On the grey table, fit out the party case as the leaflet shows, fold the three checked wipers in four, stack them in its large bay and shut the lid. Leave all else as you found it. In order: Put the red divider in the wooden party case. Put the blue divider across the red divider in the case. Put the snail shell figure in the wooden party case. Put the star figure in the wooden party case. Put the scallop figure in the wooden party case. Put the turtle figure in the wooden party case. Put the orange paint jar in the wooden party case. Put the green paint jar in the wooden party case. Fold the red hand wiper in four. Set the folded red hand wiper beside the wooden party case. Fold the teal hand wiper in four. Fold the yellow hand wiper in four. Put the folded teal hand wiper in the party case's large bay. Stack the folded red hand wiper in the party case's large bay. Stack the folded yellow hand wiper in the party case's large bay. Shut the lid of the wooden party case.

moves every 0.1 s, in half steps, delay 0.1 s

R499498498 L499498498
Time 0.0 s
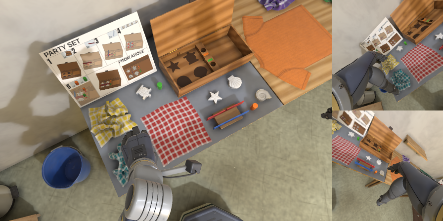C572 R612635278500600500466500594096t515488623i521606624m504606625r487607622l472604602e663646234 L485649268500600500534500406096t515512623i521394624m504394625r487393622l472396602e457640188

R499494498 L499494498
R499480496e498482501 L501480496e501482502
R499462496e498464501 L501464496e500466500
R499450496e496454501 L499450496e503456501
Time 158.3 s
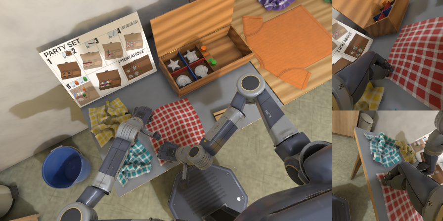C572 R497732272498600501404497528000t516545625i526548625m507548626r490542556l478542551e573669326 L475732315501600502472503404000t517447621i525452625m506460621r490457556l478458551e436664219

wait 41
R502494499 L501490497
R504484499t501521491i494491496m498490494r499499501l500500501 L502480499t500492496i496506497m500499500r500500501l500500501
R504474501500496500500t500506497i497499499m499501498r500497503 L506472500501504502500t499506501i498497500m501491503r500501502l501502503
R508472504500494500500t499501499i499501500m499501499r500498505l501497505e511476509 L511472501501510502500t499511502i499496500m501489504r500504506l501503505
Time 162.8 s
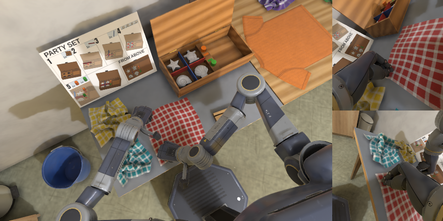C572 R497730272498600501404498528000t516545625i526548625m507548626r490543556l478542551e573668326 L475730315501600502472502404000t516446621i525451625m505460621r490457556l478458551e436663219

R511480507500490500500t499491499i499508500m500509500r500498509l501498505e518476511 L514480504500516500500t500518503i500489501m502479505r500502505l500501504
R513488508501484502500t499495500i500504500m500504500 L517490507500520500500t499516503i501495501m500485506r500501504l500501503
R514494510501482502500t499488500i499510500m500511500l500500502 L519494507500522500500t498525504i501489502m500482507r500500502
R516496510500482500500t499497500i499503500m499503500l500500502 L518494505500520500500t497516504i500497501m499487506r500500502l500500502e503504516
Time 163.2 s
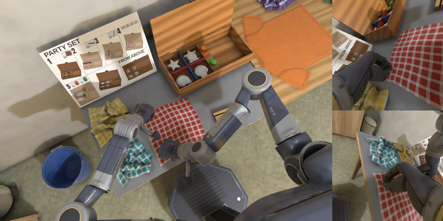C572 R499726274497600501402497520001t516539624i524555626m507555625r490540564l479540556e577664328 L478726316501600502461502408000t517451620i525443626m506452620r490460562l478461556e436662221

R516494510499482498500t500490500i499509500m500510500 L520494504500520500500t498515501i500489500m500486502r500500502l501500502
R514494510499482498500t500497500i500503500m500502500l500500502 L520494504500522500500t500504500i499497499m500494500r500500502
R514494510500482500500t500490500i500510500m500510500e530476509 L518494505500522500500t500510500i499490499m501489500r500500502l501500502
R514496510500482500500t500498500i500502500m500502500 L518496505500520500500t501502501i499498500m501498500l500500501
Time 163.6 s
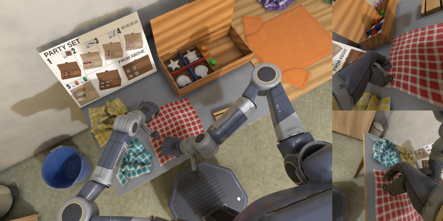C572 R502725276498600501400498507017t515531625i524563626m506563625r490540566l478540558e583660330 L481725317501600502447502415023t514472624i525434626m505434626r490460564l479461558e436664224

R514496510500482500500t500490500i500509500m500510500 L518496505500520500500t501509501i499490500m501491500r500500501
R516496512500482500500t500497500i500502500m500502500 L518494505500522500500t501503501i499497500m500497500
R516494510500482500500t500490500i500510500m500509500 L518494505500522500500t500511500i500490500m500489500
R514494510500482500500t500498500i500502500m500501500 L518494505500520500500t500502500i500499500m500498500
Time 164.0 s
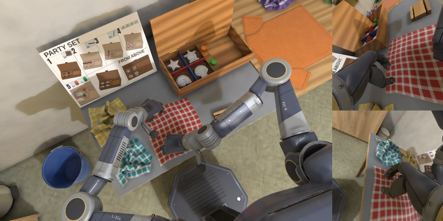C572 R505724279498600501400498493032t515523625i524570626m506571625r490540566l478540559e589656332 L485724318502600502434502425038t515479625i524426626m506427626r490460566l479461559e438666228

R514494510500482500500t500491500i500509500m500509500 L518494505500520500500t500509500i500491500m500492500
R514494510499482498500t500498500i500502500m500502500 L518494505500520500500t500502500i500498500m500499500
R516496510499482498500t500490500i500509500m500510500 L521496506500522500500t500509500i500491500m500491500
R516500512498482501500t500498500i500502500m500502500e521476500 L521498506501522502500t500502499i500498499m500498499
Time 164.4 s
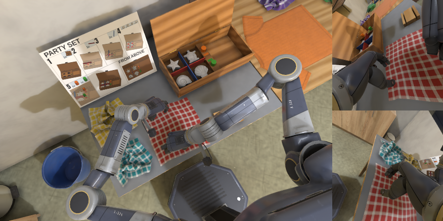C572 R507723281499600500402499479046t515516625i524578626m507578626r490540566l478540559e594650332 L489723320502600501423502436052t515487625i524419626m506420626r490460566l479461559e439668232

R519504515500482500500t500491500i500509500m500509500 L523504507501520502500t500509499i500491499m500491499
R519508515500482500500t500497500i500502500m500502500 L526506509500520500500t500504500i500496500m500496500e515504533
R519510515500484500500t500490500i500510500m500510500 L527510506500518500500t500509500i500492500m500492500e514502531
R519512513500486500500t501496500i500504500m500504500 L525512505500516500500t500502500i500498500m500498500
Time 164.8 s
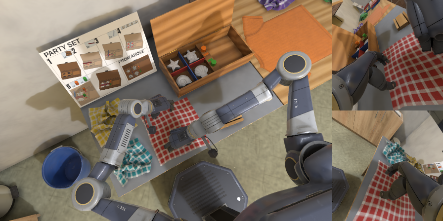C572 R511724284499600500406499466060t514509625i524585626m507585626r490540566l478540559e599647332 L493724322502600501414502449067t515494624i524412625m506412625r490460566l479461559e442669238

R516510510500490500500t501491499i500508499m500508499e517506501 L520510504500512500500t500505500i500495500m500495500
R510506505500494500500 L514504504500508500500
R505502503500496500500m500504500 L509502501
L502500499500502500500
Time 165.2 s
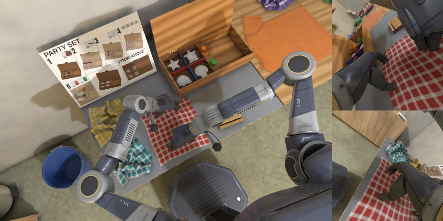C572 R514726287499600499409498459077t515501624i524593625m507593625r490540566l478540559e603648333 L498726323502600501409502458078t515500624i524406625m506407626r490460566l479461559e444670242

hold
hold
hold
hold
R501500496
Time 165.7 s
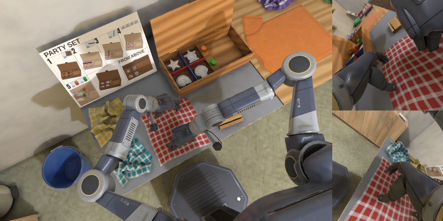C572 R514726287499600499409498458080t515499624i524594625m507594625r490540566l478540559e603648333 L498727323502600501409502458080t515501624i524406625m506406626r490460566l479461559e445671243

hold
hold
L501498497
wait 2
R501502497 L499502498
R501506497 L502506499
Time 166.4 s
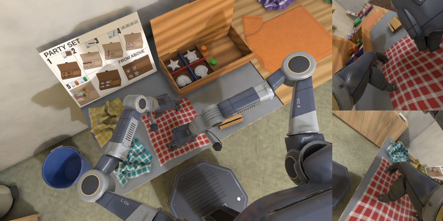C572 R514726287499600499409498458080t515499624i524594625m507594625r490540566l478540559e603648333 L498726323502600501409502458080t515501624i524406625m506406626r490460566l479461559e445671243

R499512498 L502510499
R499514498 L502512499
R501514497502500499500 L502514499499500503500
R501514497 L504514499
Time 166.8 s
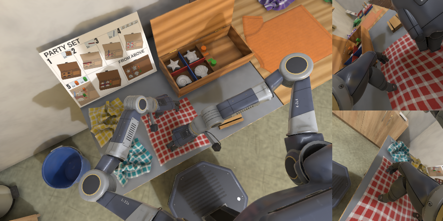C572 R514729287499600499409498458080t515499624i524594625m507594625r490540566l478540559e602650333 L498729323502600501409502458080t515501624i524406625m506406626r490460566l479461559e445672243

R501512497 L504512499
R499510498 L501510497
R500508500 L501508497
R502506499 L499506498
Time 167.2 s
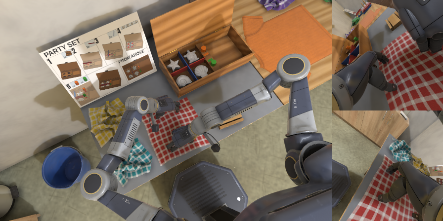C572 R514732287499600500409499458080t515499624i524594625m507594625r490540566l478540559e601651333 L498732323501600500409501458080t515501624i524406625m506406626r490460566l479461559e446673243

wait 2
Rt500503500i500498500
Rt500502500m500497500 Lt501495500i500502500m500502500
Lt501489501i500505501m500505500r500500497l500499498
Lt501485501i499507501m500508500l501500497
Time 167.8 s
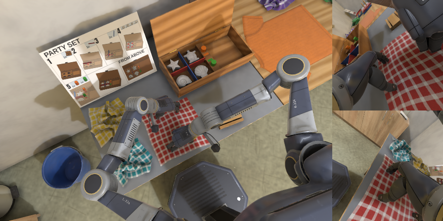C572 R514732287499600500409499458078t515501624i524592625m507594625r490540566l478540559e601652333 L498732323501600500409501458079t515500624i524406625m506406625r490460566l479461559e446674243

Rt500502500i500498500m500496500 Lt500486500i499507500m500508500r500500497l501499497
Li500505500m500506500r500500497l501499498
Lt500494499i500504499m500504499r500500497l501500498
Rt500505500i500497500 Lt500498500m500502500r500500498
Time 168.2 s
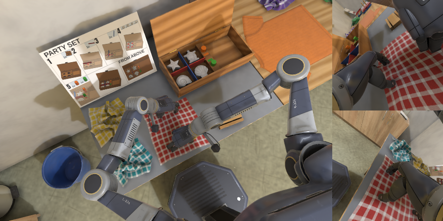C572 R514732287499600500409499458074t516502624i524591625m507591625r490540566l478540559e601652333 L498732323500600500409500458057t515486625i523414626m506415625r490460562l479460556e446673243

Rt500510501i500495501m500496500r500500499l501500499 Lt500504500i500499500m500499500r500500502l501500501
Rt500514501i499493501m500494500r500500497l501500497 Lt500508500i501496500m500496500r500500504l500501502
Rt500510500 Lt500510500i501496500m500496500l500501503
Rt500505500i500497500r500500497 Lt500509500i500497500r499499503
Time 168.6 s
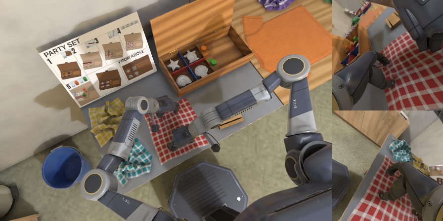C572 R514732287499600500409499458062t515509625i524586626m507587625r490540565l479540558e601652333 L498732323500600500409500458058t515487625i523415626m506415625r491460563l480461556e446673243

Rt500492499i501505499m500503500r500500502l500500502 Lt500507500r500500502l500500502
Rt499489499m500504500r500500502l500499503 Li500499500m500499501
Rt499489500r500500502 Lr500500501
Rt500493500i500501500r500500502 Lt501500500m500501501
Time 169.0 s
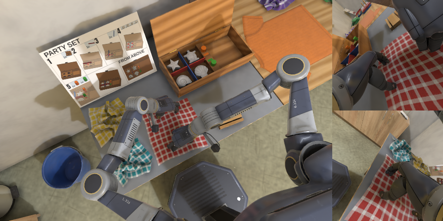C572 R514732287499600500409499458065t515507624i524587625m507587625r490540565l479539558e601652333 L498732323501600500409501458069t515497625i524412626m506413625r490460566l479461559e446674243

Rt500500501 Lt501494500i500502500m500503500r500500499
Rt500503500m500502500 L502500499t501489500i500505500m500505499r500500497l500500497
Lt500490500m500505499l501500497
Rt501504500 Lt500490500i500505500m500505500r500500497
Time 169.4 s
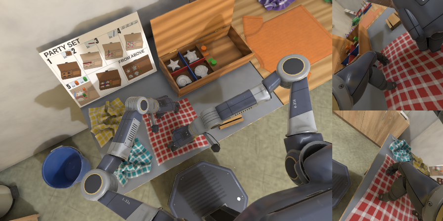C572 R514732287499600500409499458070t515503624i524588625m507588625r490540566l479539559e601652333 L498732323501600500409501458060t515491625i524415626m506416625r490460564l479461557e446674243

Lt500491500i500506500m500506500r500500497l501499497
Rt501503500 L501500497t500492499i500506500m500506500
Li500505499m500505499r500500497l500500498
Rm500499500 Li500504500m500504500r500500497l500499498
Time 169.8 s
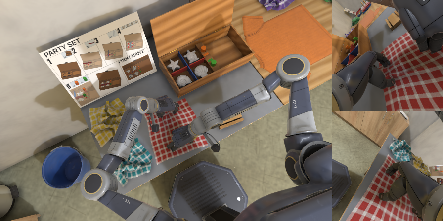C572 R514732287499600500409499458069t515505624i524588625m507589625r490540566l479539559e601652333 L498732323500600500409500458046t515482624i524421626m506422625r490460561l479460554e446673243

Rt500502500 Li500503500r500499498l500499499
Lt500501500r499498500l500499500
Li500502500m500502501r499499502l500500502
Lr500500503l500501503
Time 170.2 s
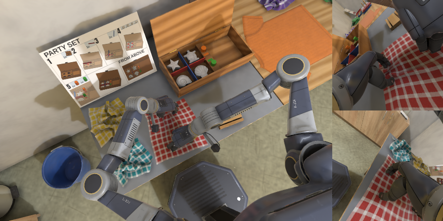C572 R514732287499600500409499458067t515506624i524588625m507588625r490540566l479539559e601652333 L498732323501600500409501458040t515480624i524424625m506426625r490459559l479459553e446674243

Lm500501500
Li500501500r500500502l500501502
Rt500503500i500499500 Lr500500502
Rt500502500i500498500m500498500 Lt500502501i500499500m500498500l500500502
R501502497t500503500i500496500m500496500 L501502497t500504501i500496500m500495500r500500502
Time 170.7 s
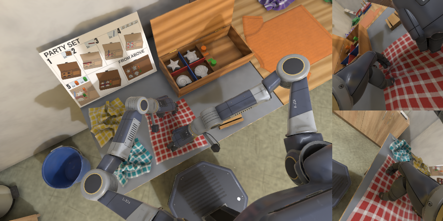C572 R514732287499600500409499458066t515507624i524588625m507588625r490540566l479539559e601652333 L498732323501600500409501458039t515481624i524425625m506427625r490459563l478461557e446674243

Rt500508500r500501499 Lt500505500i500495500m500493500r500500502l500500502
Rt501515500i499494500m500494500r500500497l501501498 Lt500506500i500495500r500500502
R502502499t501517499i499493500m500493499 Lt500506500
Ri499493500r500500497l501500497 Lm500498500l501500501
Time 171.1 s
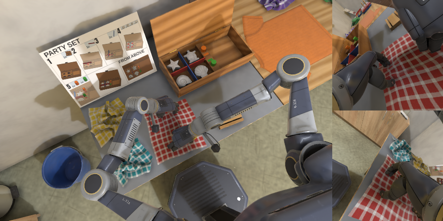C572 R514732287499600500409499458052t515515624i523582625m507582625r490540565l479539558e601652333 L498732323501600500409501458050t515486624i524421625m506421625r490459565l478461559e446674243

Rt500493500i500502500m500501500r500500502l500500502 Lt500503500
Rt499487501i501504500m500503501r500500502l500500502
Rt499485501i501505500l500500502 Li500499500
Rt499489500i501502500r500500501l500500501
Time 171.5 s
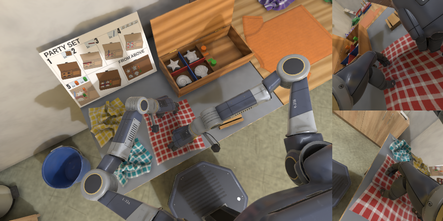C572 R514732287499600500409499458052t515514624i524582625m507581625r490540565l479539559e601652333 L498732323501600500409501458053t515488624i524420625m506420625r490459566l479461559e446674243

Rt500492500i500500501 Li500499500
R502500499i500499500 L502500499m500499501
Rt501498500 Lt500500501
Rt500503500
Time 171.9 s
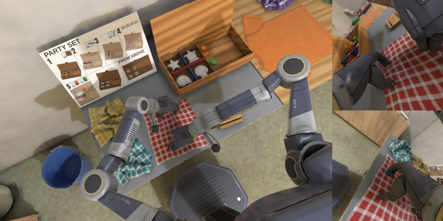C572 R514732287499600500409499458062t515505624i524582625m507582625r490540566l479539560e601652333 L498732323501600500409501458054t515489624i524419625m506420625r490459566l479461559e446674243

Rt500505500 Lt500499500
Rt500506500 Lt500498499i500501500
Rt500506500 Lt500499499m500501500
Lt500495500i500504500m500504500r500500499l500500499
Rt500504500 Lt500493500i500505500m500505499r500500497l500500497
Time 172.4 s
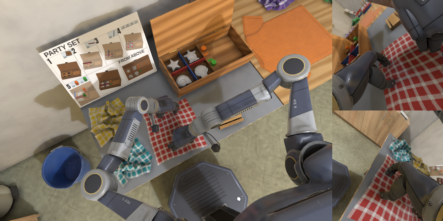C572 R514732287499600500409499458057t515510624i524582625m507582625r490540566l479539560e601652333 L498732323501600500409501458052t515487624i524420625m506420625r490459566l479461559e446674243

R499500498 L499500498t500495500i500503500
Rt501502500 Li500502500m500503500r500500497l500500497
Li500502500m500502500r500500498l500499498
R501500497 Ll500499499
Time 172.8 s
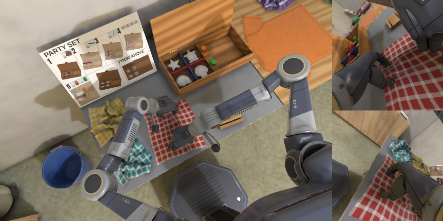C572 R514732287499600500409499458054t515513624i524582625m507582625r490540566l479539560e601652333 L498732323501600500409501458042t515482624i524424625m506425625r490459562l479460556e446674243

Lm500501500l500500501
Rt500500501 Lr500500501
Rt500502500i500499500 Lr500500502
Rt500506500i500497500m500497500r500501499l500500499 Lm500501500l501500501
Rt501511499i499495500m500495500r500500497l500500497 Lr500500502l501500501
Rt500501500i500497500m500497500r500501500l501500500 Lt500501500i500499500m500499500l500500502
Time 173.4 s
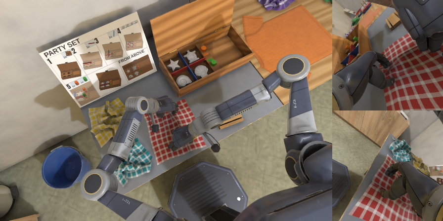C572 R514732287499600500409499458049t515516624i524580625m507580625r490540566l479539559e601652333 L498732323501600500409501458041t515482624i524425625m506426625r490459563l479460557e446674243

Rt500503500i500497500m500498500r500500501l500500501 Lt500502500i500497500m500496500r500500502
Rt500495500i500501500m500501500 Lt500503500i500496500m500495500l500500502
Rt500494500i500501500 Lr500500502
Ri500501500 L502500499t500502500i500498500
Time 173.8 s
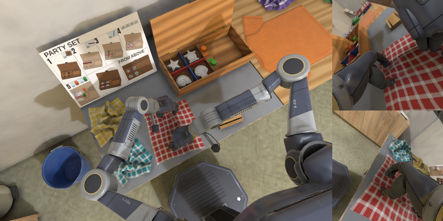C572 R514732287499600500409499458045t515518624i524578625m507578625r490540566l478539559e601652333 L498732323501600500409501458046t515483624i524423625m506422625r490459565l479461559e446674243

Rt500499500 Lt500499500i500501500
Rt500507500i500497500m500497500r500500499 Lt500494500i500503500m500503500r500500499l500500499
Rt501513499i500494500m500494499r500500497l501500497 Lt501489499i500505500m500505500r500500497l500500497
Rt501517497i499493499m500493498 Lt501487498i499506499m500506499
Rt500509498i500495499m500495499r500500497 Lt501489498i499506499m500506499r500500497l501500497
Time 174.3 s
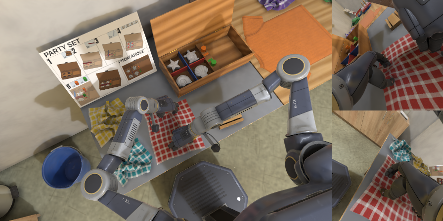C572 R514732287499600500409499458040t515520624i524576625m507576625r490540565l479539559e601652333 L498732323501600500409501458040t515479624i524425625m506424625r490459565l479460558e446674243

Rt499501501i500498500r500500497l501500498 Lt500494499r499500497l501499498
Rt499498501i500499500m500499501r500500497l500500498 Lt500499500i500502500l501499498
Rt499492502i500501501m500501502r500501504l500500502 L501500497t499501501r500500497l500500498
Rt500496501m500502501r500500505l500500504 Lt500500501i500502500m500501500l500500498
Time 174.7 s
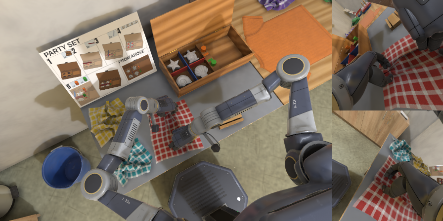C572 R514732287499600500409499458028t515528623i523571625m506571624r490540561l479539555e601652333 L498732323501600500409501458024t516469622i523430624m506430624r490459561l479460555e446674243

Rt500502500i500499500m500499500 Lt500499500m500502500r500499497l500500498
Rt501509498i500496499m500496499r499500498l500500499 Lt500496499i500503500m500503500l500499498
Rt501515496i500493498m500493498 Lt500492498i500505499m500504499
Rt502518495i499491498m499491497r500500497l501500497 Lt501490497i500506499m500505499r500499499
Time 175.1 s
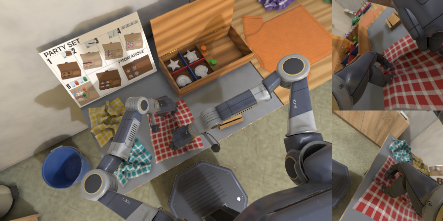C572 R514732287499600500409499458027t515528624i523570625m506571625r490540565l479539559e601652333 L498732323501600500409501458022t516469623i523432624m506432624r490459558l479459553e446674243

Rt502516495i499491498m499492497r500500497l501501498 Lt501488497i500507499m500507499r500499499
Rt499488504i501502502m500501502r500500503l500500503 Lt501492498r500499499l500499499
Rt499491504i501504502m500502502l500500503 Lt500498500r500499498
Rt498484505i501505502m501504503r500501503l500499503 Lt499503502i500501501
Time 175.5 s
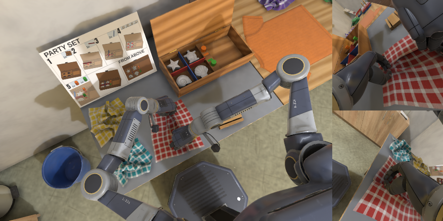C572 R514732287499600500409499458004t517543620i523562624m506562623r490540562l479540556e601652333 L498732323501600500409501458003t517457620i523440623m506439623r490458557l478459552e446674243

Rr500500501 Lt499505502i500499501m500499501
Rt499492501r500500501 Lt499505502r499500500
Rt500494500 Lt499505502m500498502r500501502l501501502
Rt500495500 Lt500505502i501498501r500501503l501501503
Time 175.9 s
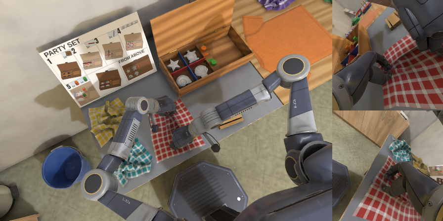C572 R514732287499600500409499458023t515528624i524566625m507566625r490540566l479539559e601652333 L498732323501600500409501458007t516462622i523440624m506439624r490457556l478458551e446674243

Lr500501504l501502503
Lr500501504l500501503
Lr500501503l500501503
Rt500499501 Lr500501503
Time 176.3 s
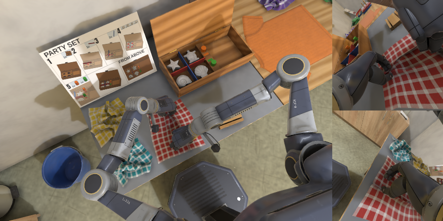C572 R514732287499600500409499458025t515526624i524566625m507566625r490540566l479539559e601652333 L498732323501600500409501458012t516465624i524439625m506438625r490459560l479460555e446674243

Lt500498500i500501500m500501500l501500502
L502500499t500493498i499503499m500503499r500500499l501500500
R501500497t500499500 Lt501488496i499506498m500506497r500500497l500499498
Rt501500500 Lt501487495i499507498m499507497l500500498
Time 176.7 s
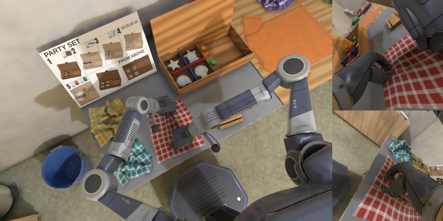C572 R514732287499600500409499458025t515526625i524566625m507566625r490540566l479539559e601652333 L498732323501600500409501458006t516461623i523441624m506440624r490460562l479460557e446674243

Lr500500497l500500498
Lr500499497l501499498
Lt501492497l501499498
Rt500501500 Lr500499498l500499498
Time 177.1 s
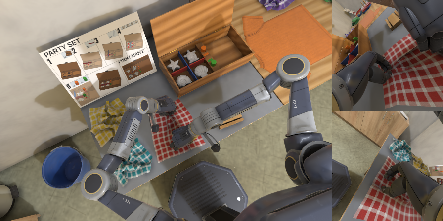C572 R514732287499600500409499458025t515526625i524566625m507566625r490540566l479539559e601652333 L498732323501600500409501458000t516458622i523443624m505443623r490459558l479459553e446674243

Ll500500498
Li499505499m500504499r499499498l500499498
hold
Lt501491497r500499499
Lr500499500
Rt501501500 Li500505498m500504498
Lt501490496m500505498
Li499506498
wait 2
R502498499t500500499 L501496497
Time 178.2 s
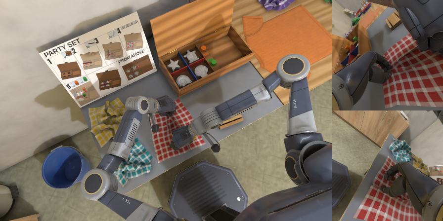C572 R514732287499600500409499458024t515527625i524566625m507566625r490540566l479539559e601652333 L498732323501600500409501458000t516458622i523443624m506444624r490457556l478458551e446674243

R502494499i500501500m500501500 L501494497
R499490498t500499500 L500490500
R501488497t500498501i500502500m500502500 L502486499
R501488497i500501500 L501484497
